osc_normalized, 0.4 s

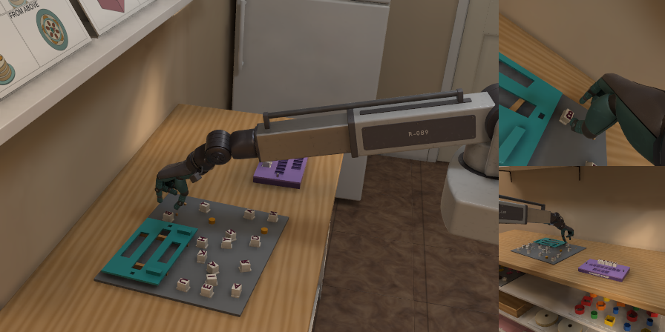R 824 199 863, 12 0 -99, 99 0 12, 17, tips 15 22 122, 15 72 123, 6 36 87, -8 31 78, -18 32 70. Base. Camera 109 1528 1753, 31 -83 -46, -93 -37 5

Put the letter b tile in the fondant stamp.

[0.004, 0.018, -0.058, -0.002, -0.005, -0.004, 0.64, 0.000, 0.000, 0.000, 0.000, 0.000, 0.000, 0.000, 0.000, 0.000, 0.000, 0.000, 0.000, 0.000, 0.000, 0.000, 0.000, 0.000, 0.000]
